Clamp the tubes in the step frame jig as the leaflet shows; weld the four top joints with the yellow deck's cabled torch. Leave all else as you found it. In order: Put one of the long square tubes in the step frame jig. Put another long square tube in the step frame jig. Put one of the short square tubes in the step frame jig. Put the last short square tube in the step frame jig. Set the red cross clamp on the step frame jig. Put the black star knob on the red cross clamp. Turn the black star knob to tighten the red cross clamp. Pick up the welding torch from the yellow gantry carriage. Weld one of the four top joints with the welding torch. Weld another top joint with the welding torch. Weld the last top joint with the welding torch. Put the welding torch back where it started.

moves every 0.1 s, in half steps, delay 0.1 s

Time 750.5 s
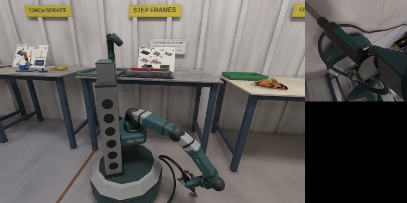C521 R556704435461510591425554462030t514522624i525594628m505540609e539623435

Rm499508507
Ri501507498m500501502
Ri502510497m501492495
Ri502511497m500489491
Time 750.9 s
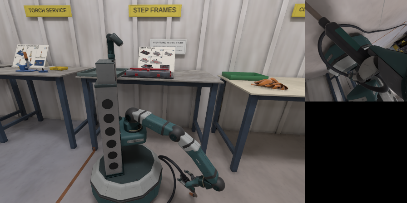C521 R556704435461510591425554462034t513522624i526597627m505545613e539623435

R505502504i501507498m500490490
R506504508497498500500i499500500m499491490
R508506512496498502500i499496501m499493491
R507506511i499496501m500497496
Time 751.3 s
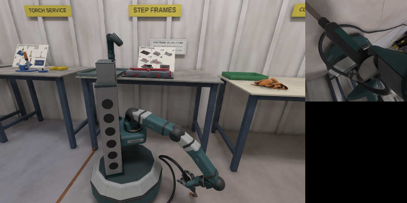C521 R557705436460511591425553460029t514522624i526600626m504533600e540623436

R507506511499498502500i500497501m501503504
R505506509499498502500i500496501m501509509
R505506509499498502500i500498501m500510510
R505506509497498500500i500501500m499511509
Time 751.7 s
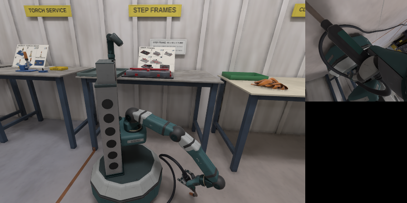C521 R558706438459512590425552459032t513522624i526597627m505542609e540625438

R507506511496498502500m499505506
R506506512m500497500
R506508512499498502500m501490494
R505508509497498500500m501491492
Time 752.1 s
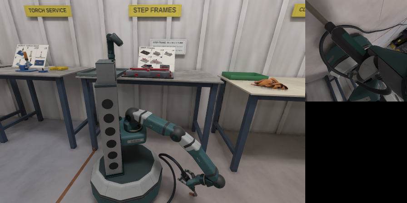C521 R559708440457513590425550457033t513523624i526599627m505542611e541626439

R505508509496498502500
R505506509
R505506509496498502500m500498499
R505506509496500502500
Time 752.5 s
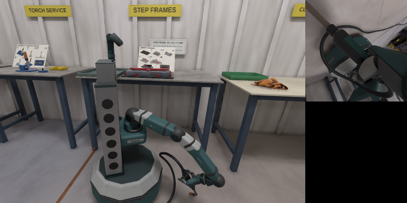C521 R560709441457515589425548455032t513522624i526599627m505539608e542628441

R507506511495500503500
R507508511
R505508509496498502500
R505508509496500502500
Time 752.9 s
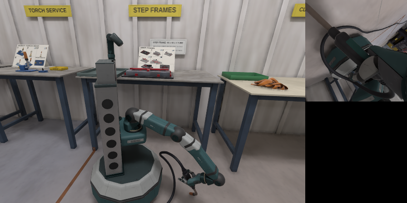C521 R561711443456517588424545454032t514522624i526599627m505539608e542629442

R505506509495500503500
R505508509496500502500
R505508509496498502500
R507508511496498502500
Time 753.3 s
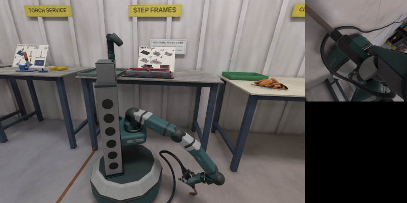C521 R561713445456519588423543452032t514522624i526599627m505539608e543631444

R505506509495500503500
R505506509495500503500
R505506507
hold
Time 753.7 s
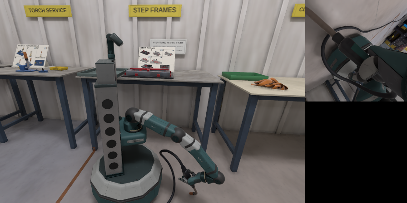C521 R562715446455521587423540450032t514522624i526599627m505539608e543633445

hold
R502498501
hold
Rt499497500m500497498
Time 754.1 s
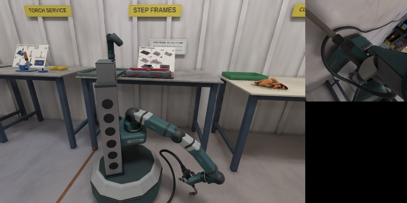C521 R562714446455521587423540451032t514522624i526599627m505539608e543633445

Rt500499500m500492490
Rm500492489
Rm500494492
hold
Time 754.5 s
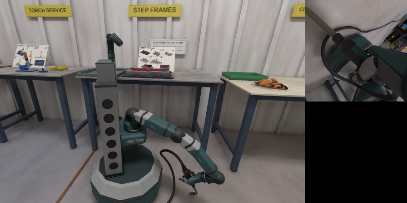C521 R562714446455521587423540450030t513521624i526599627m505532600e543633446

Rt499501500
Rt499502500
Rt499504500
hold
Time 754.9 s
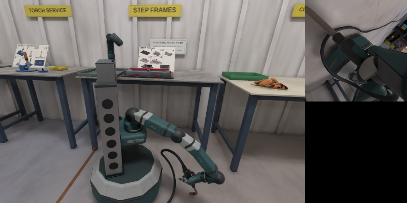C521 R562714446455521587423540450027t513524624i526599627m505532600e543633446

hold
hold
hold
hold
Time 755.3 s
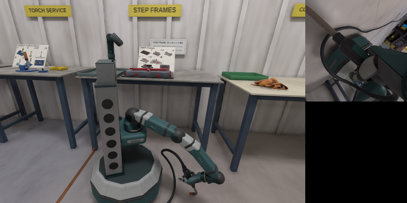C521 R562714446455521587423540450026t512525624i526599627m505532600e543633446

hold
hold
hold
hold
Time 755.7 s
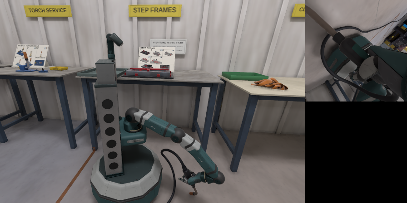C521 R562714446455521587423540450026t512525624i526599627m505532600e543633446

hold
hold
Rt500495500m500497492
Rm500496491
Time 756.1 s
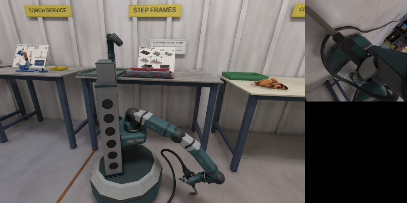C521 R562714446455521587423540450027t512524624i526599627m505532599e543633446

Rt500497500m500496493
Rt500501500
hold
Rt500501500
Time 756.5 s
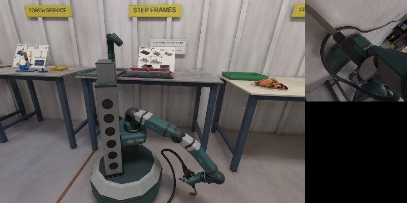C521 R562714446455521587423540450028t512521624i526599627m505531596e543633446

Rt500499500
hold
hold
hold
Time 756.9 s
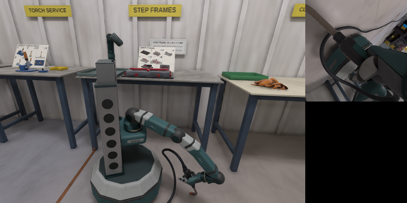C521 R562714446455521587423540450029t512520624i526599627m505531596e543633446

Rt500502500m500498493
Rm500497492
hold
hold
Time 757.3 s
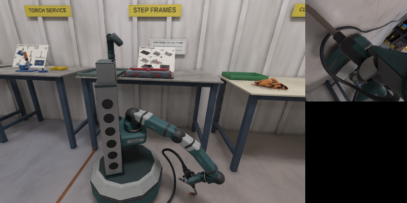C521 R562715446455521587423539450028t512522624i526599627m505531595e543633446

Rt499500500
hold
hold
hold
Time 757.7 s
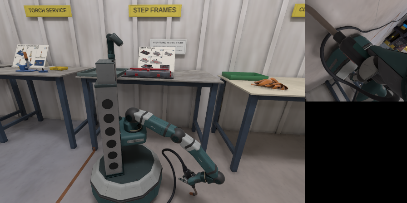C521 R562715446455521587423539450028t512522624i526599627m505531595e543633446

hold
Rm500498493
Rm500497492
hold
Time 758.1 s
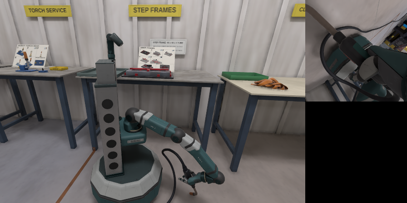C521 R562715446455521587423539450028t511522624i526599627m505531595e543633446

hold
hold
hold
hold
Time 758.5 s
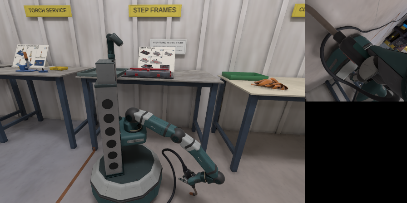C521 R562715446455521587423539450028t511522624i526599627m505530595e543633446

hold
hold
Rt501507500
Rt501509500
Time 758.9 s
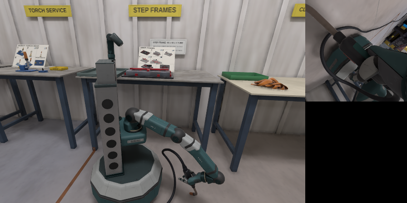C521 R562715446455521587423539450026t512523624i526599627m505530595e543633446

Rt501507500
Rt500502501
Rt499501500
Rt499503500
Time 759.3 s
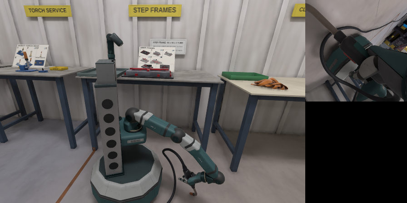C521 R562715446455521587423540450023t512526625i526599627m505531594e543633446

hold
hold
hold
Rt500504499m500499495
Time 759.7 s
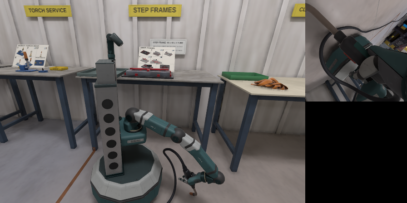C521 R562714446455521587423540450023t512527625i526599627m505531594e543633446

Rt502510498m500497492
Rt503511498
Rt503512497
hold
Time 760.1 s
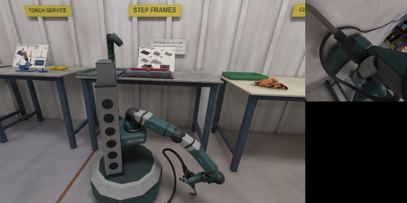C521 R562714446455521587423540450017t515533624i526599627m505532594e543633446

hold
Rt500506497
Rt499504498
hold
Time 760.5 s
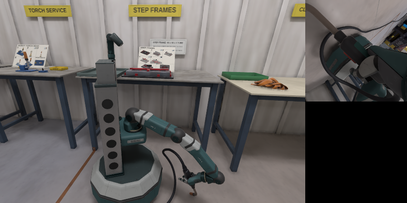C521 R562715446455521587423539450013t517537622i526599627m505531593e543633446

hold
Rt498498500m500497492
Rt498497500m500497491
hold
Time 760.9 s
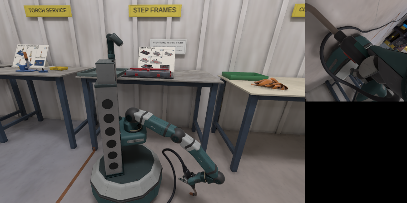C521 R562715446455521587423539450016t516534622i526599627m505531593e543633446

hold
R500498500t499502500
hold
hold
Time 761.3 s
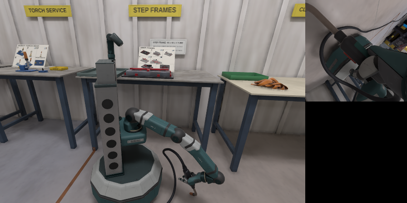C521 R562715446455521587423539450016t516534622i526599627m505531592e543633446

hold
Rt499503499
Rt500505498
Rt500506498
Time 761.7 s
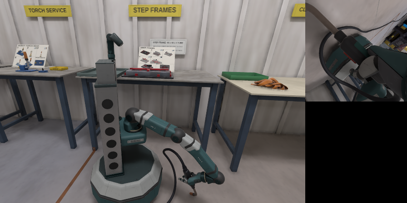C521 R562715446455521587423539451014t517536621i526599627m505531592e543633446

Rt500506498
hold
Rt500504499
Rt499502500
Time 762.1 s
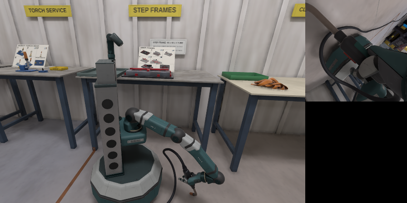C521 R562715446455521587423539451012t518538621i526599627m505531592e543633446

Rt499500501
Rt498498502
Rt498497502
hold
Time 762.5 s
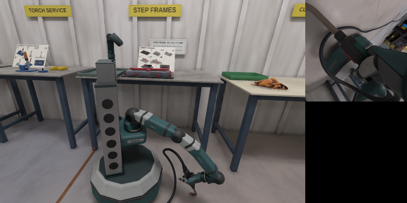C521 R562715446455521587423539451016t517534623i526599627m505531592e543633446

Rt498499500
Rt498495500
Rt498493500m500497491
Rt498493500
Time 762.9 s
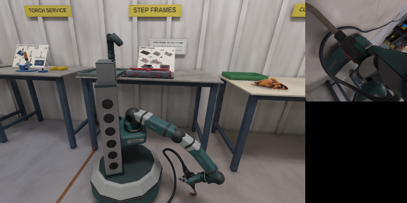C521 R562715446455521587423539451021t515529624i526599627m505531592e543633446

Rt499500500
Rt500504499
Rt500505499
hold
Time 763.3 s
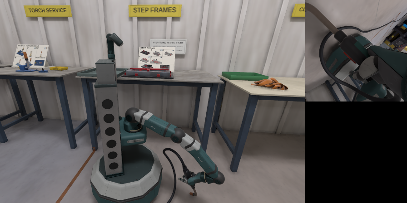C521 R562715446455521587423539450020t515529623i526599627m505530592e543633446

hold
Rt500502500
hold
hold
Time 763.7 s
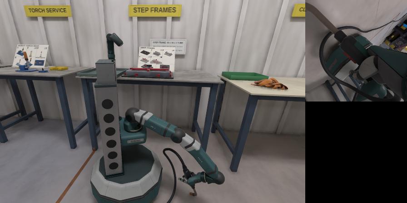C521 R562715446455521587423539450019t515530623i526599627m505530592e543633446

hold
Rt499499501m500498492
hold
hold
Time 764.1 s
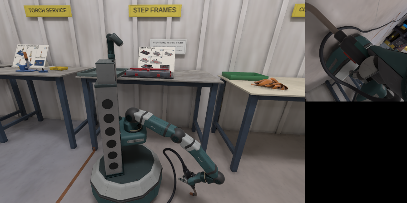C521 R562715446455521587423539450021t515529624i526599627m505530592e543633446

hold
hold
hold
hold
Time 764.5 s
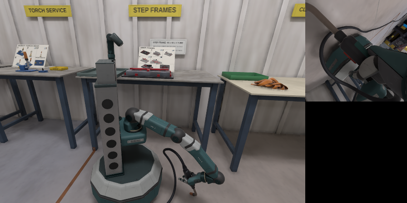C521 R562715446455521587423539451021t514528624i526599627m505530592e543633446

hold
hold
R502480504497500500500
R502464507493500499500
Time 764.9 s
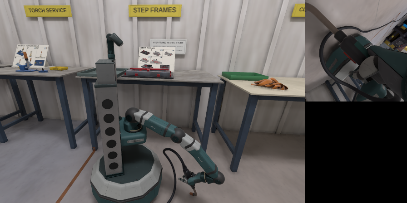C521 R562714447455521587422539450021t514528624i526599627m505530592e544631446

R502454510491500498500
R503454513491500498500
R504452521490498497500t500503499
R505454532487496494500t501505498
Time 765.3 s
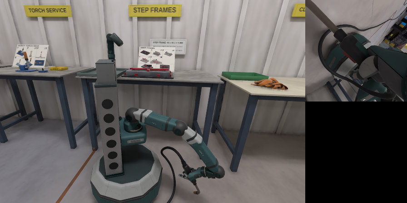C521 R562705449456528585423537448021t515529624i526599627m505531592e546616447

R503458544484494495500
R502460551482494493500t501504498
R502464551482492490500t501504498
R502466548485494490500t500503499
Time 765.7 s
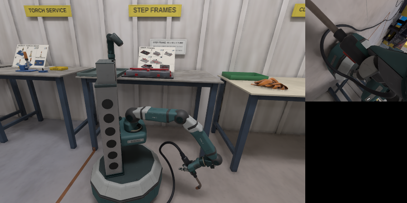C521 R563698460455543578428534440016t516534622i526599627m505531592e547599455

R501472540488494493500t499498501
R502478530491496495500t498496502
R500488516
hold
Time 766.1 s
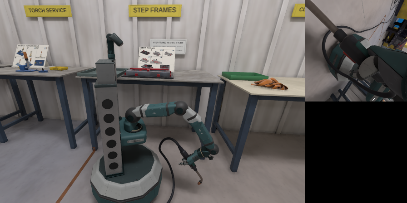C521 R563695465455549575430533436020t515529624i526599627m505531592e547590460

R500496500
Rt499500501
hold
hold
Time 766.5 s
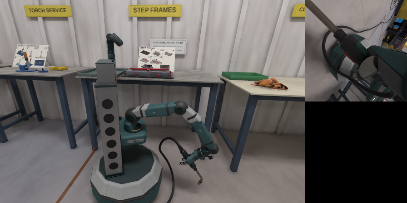C521 R563695464455549575430533436021t514528625i526599627m505531592e547590460

Rt500503499
hold
Rt500501499
hold
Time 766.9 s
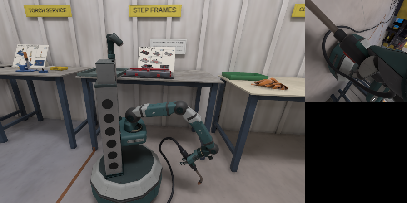C521 R563695464455549575430533436020t515530624i526599627m505531592e547590460

Rt500499499
hold
Rt500500499
Rt499500501
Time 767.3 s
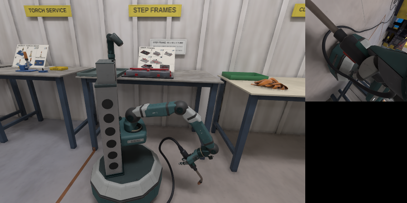C521 R563695464455549575430533436021t515529623i526599627m505531592e547590460

hold
hold
hold
R500490503t500501500
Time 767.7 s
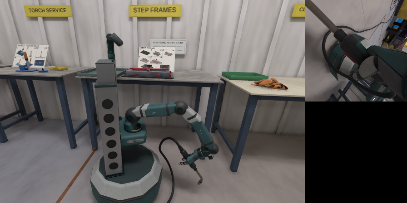C521 R563695464455549575430533436021t514529624i526599627m505531592e547590460

R500484503t500503499e499486502
R502476501t501505498e499478502
R502470501t501506498e500472500
R500464500502498501500t501506498e500466500
